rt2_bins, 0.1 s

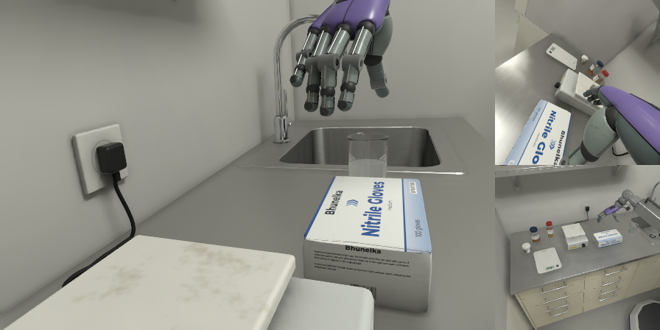R 403 -622 190, 0 0 -100, 97 -23 0, 93, tips 15 -29 112, 21 122 108, 4 123 112, -13 122 108, -30 118 85. Camera 818 -590 242, -88 -38 -27, -37 92 -8

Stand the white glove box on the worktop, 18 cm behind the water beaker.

0 127 129 122 128 128 103 0 128 129 129 128 128 128 128 128 128 128 128 128 128 128 128
